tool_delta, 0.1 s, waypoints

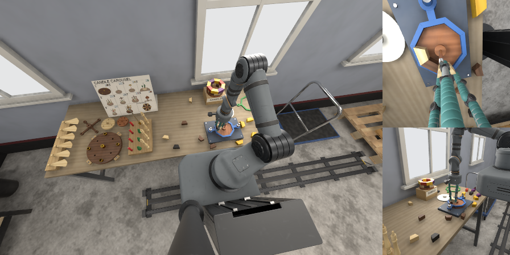R 207 845 448, 0 100 -1, 64 -1 -77, 38. Base. Camera 938, 0 89 46, 100 0 0

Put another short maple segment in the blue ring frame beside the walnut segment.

R500500503500500499491 B500500500
